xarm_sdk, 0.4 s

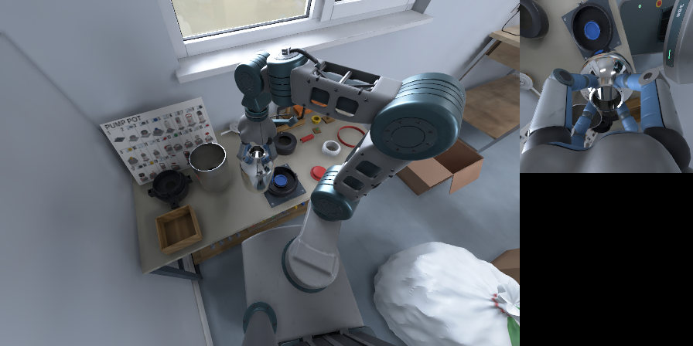R 386 108 310, 0 1 -100, -62 79 1, 50, tips 0 -34 157, 35 0 157, 0 35 157, -34 0 157. Base. Camera 9 153 784, 53 -8 -84, -14 -99 0
arm.set_servo_cartesian([385.7, 107.9, 309.8, 179.6, 0.3, -141.9])
arm.set_gripper_position(267)
arm.move_thumb(0.0, -34.0, 156.6)
arm.move_index(34.8, 0.0, 156.9)
arm.move_middle(0.0, 35.3, 157.4)
arm.move_ring(-34.2, 0.0, 157.1)
base.move(0.0, 0.0, 0.0)

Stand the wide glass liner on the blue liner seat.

arm.set_servo_cartesian([416.0, 22.5, 303.6, 180.0, 0.2, -142.0])
arm.set_gripper_position(188)
arm.move_thumb(0.0, -17.5, 149.9)
arm.move_index(9.5, 0.0, 145.6)
arm.move_middle(0.0, 7.7, 145.2)
arm.move_ring(-8.3, 0.0, 146.2)
